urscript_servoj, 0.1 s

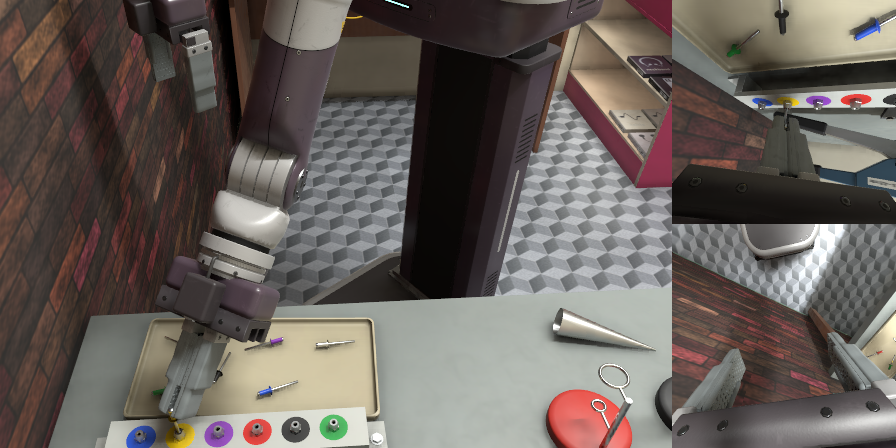R joints -23 22 31 95 0 33 23, 413 -38 196, 0 0 -100, 0 100 0, 94. L joints 4 46 55 58 32 -29 -14, 611 282 73, 69 30 -66, -41 91 -1, 4. Torso joints 769. Camera 698 606 542, -49 -59 -65, -77 64 0
servoj([-0.4056, 0.3780, 0.5390, 1.6508, -0.0017, 0.5741, 0.4077]) # right
rq_move(0) # right
servoj([0.0645, 0.7999, 0.9553, 1.0068, 0.5536, -0.5086, -0.2487]) # left
rq_move(245) # left
set_torso([0.769])

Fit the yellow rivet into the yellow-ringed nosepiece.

servoj([0.0656, 0.8169, 0.9556, 0.9948, 0.5463, -0.5130, -0.2420]) # left
